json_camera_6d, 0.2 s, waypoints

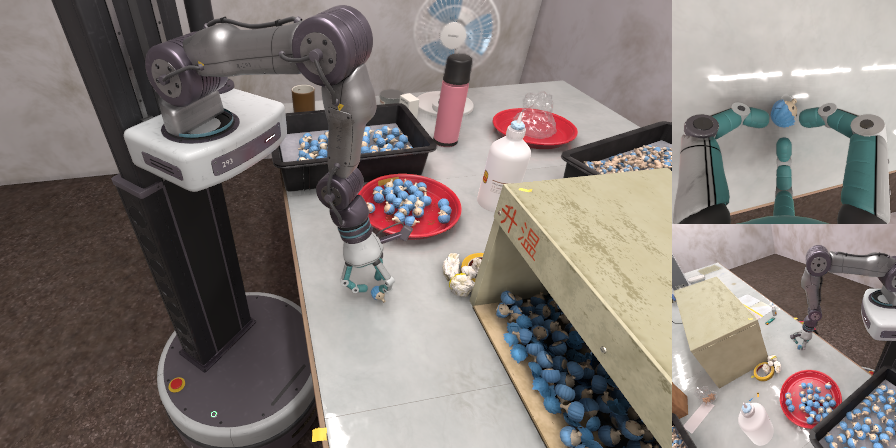R 78 124 820, 31 83 47, -37 56 -74, 30, tips 0 -22 111, 19 11 111, -19 11 111. Camera 646, -1 -77 -64
{"arm": {"position": [0.078, 0.124, 0.820], "rotation": [0.876, -0.057, -0.478, -0.368, 0.562, -0.741], "gripper": 0.030, "thumb": [0.000, -0.022, 0.111], "index": [0.019, 0.011, 0.111], "middle": [-0.019, 0.011, 0.111]}}

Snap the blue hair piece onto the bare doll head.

{"arm": {"position": [0.081, 0.124, 0.817], "rotation": [0.951, 0.038, -0.308, -0.270, 0.590, -0.761], "gripper": 0.030, "thumb": [0.000, -0.021, 0.111], "index": [0.019, 0.011, 0.111], "middle": [-0.018, 0.011, 0.111]}}
